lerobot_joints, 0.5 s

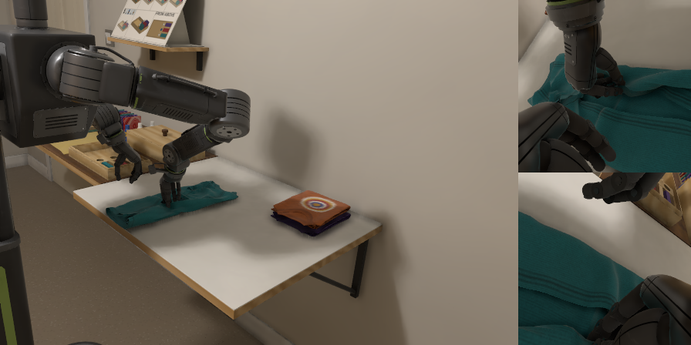R joints 76 27 -121 105 52 -34 27, 386 -21 807, -6 -16 -98, 31 93 -17, 0, tips 13 34 105, 18 44 106, 4 43 107, -11 38 103, -23 40 92. L joints 54 47 -96 137 28 -77 66, 306 86 875, -20 11 -97, -84 49 23, 24, tips 13 -21 104, 17 -57 105, 3 -57 105, -10 -58 102, -23 -60 92. Torso joints 781. Base. Camera -318 -1037 1385, 69 63 -35, 69 -72 7
{"right_j1.pos": 76.4, "right_j2.pos": 27.2, "right_j3.pos": -121.1, "right_j4.pos": 105.2, "right_j5.pos": 51.5, "right_j6.pos": -33.5, "right_j7.pos": 26.6, "right_grip.pos": 0, "right_thumb_x.pos": 13.5, "right_thumb_y.pos": 34.1, "right_thumb_z.pos": 105.2, "right_index_x.pos": 17.8, "right_index_y.pos": 44.5, "right_index_z.pos": 105.9, "right_middle_x.pos": 3.6, "right_middle_y.pos": 42.8, "right_middle_z.pos": 107.1, "right_ring_x.pos": -10.7, "right_ring_y.pos": 38.0, "right_ring_z.pos": 102.7, "right_little_x.pos": -23.1, "right_little_y.pos": 40.0, "right_little_z.pos": 91.8, "left_j1.pos": 53.7, "left_j2.pos": 46.9, "left_j3.pos": -95.6, "left_j4.pos": 137.3, "left_j5.pos": 27.9, "left_j6.pos": -76.7, "left_j7.pos": 65.6, "left_grip.pos": 30, "left_thumb_x.pos": 12.7, "left_thumb_y.pos": -20.8, "left_thumb_z.pos": 104.3, "left_index_x.pos": 17.5, "left_index_y.pos": -57.4, "left_index_z.pos": 105.4, "left_middle_x.pos": 3.4, "left_middle_y.pos": -57.3, "left_middle_z.pos": 105.2, "left_ring_x.pos": -10.4, "left_ring_y.pos": -57.9, "left_ring_z.pos": 102.3, "left_little_x.pos": -22.9, "left_little_y.pos": -59.5, "left_little_z.pos": 91.9, "t1.pos": 780.9, "forward.pos": 0.0, "left.pos": 0.0, "turn_left.pos": 0.0}

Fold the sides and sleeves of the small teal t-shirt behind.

{"right_j1.pos": 76.2, "right_j2.pos": 27.4, "right_j3.pos": -121.1, "right_j4.pos": 105.1, "right_j5.pos": 51.2, "right_j6.pos": -33.4, "right_j7.pos": 26.5, "right_grip.pos": 0, "right_thumb_x.pos": 19.3, "right_thumb_y.pos": 76.3, "right_thumb_z.pos": 76.1, "right_index_x.pos": 15.5, "right_index_y.pos": 20.8, "right_index_z.pos": 92.7, "right_middle_x.pos": 4.4, "right_middle_y.pos": 27.5, "right_middle_z.pos": 97.9, "right_ring_x.pos": -10.7, "right_ring_y.pos": 37.8, "right_ring_z.pos": 102.6, "right_little_x.pos": -22.7, "right_little_y.pos": 40.2, "right_little_z.pos": 91.7, "left_j1.pos": 53.7, "left_j2.pos": 46.9, "left_j3.pos": -95.6, "left_j4.pos": 137.3, "left_j5.pos": 27.9, "left_j6.pos": -76.7, "left_j7.pos": 65.6, "left_grip.pos": 30, "left_thumb_x.pos": 12.8, "left_thumb_y.pos": -20.2, "left_thumb_z.pos": 104.5, "left_index_x.pos": 17.5, "left_index_y.pos": -57.4, "left_index_z.pos": 105.4, "left_middle_x.pos": 3.4, "left_middle_y.pos": -57.6, "left_middle_z.pos": 105.5, "left_ring_x.pos": -11.0, "left_ring_y.pos": -57.3, "left_ring_z.pos": 102.4, "left_little_x.pos": -22.8, "left_little_y.pos": -59.5, "left_little_z.pos": 91.9, "t1.pos": 780.9, "forward.pos": 0.2, "left.pos": 0.0, "turn_left.pos": 0.0}
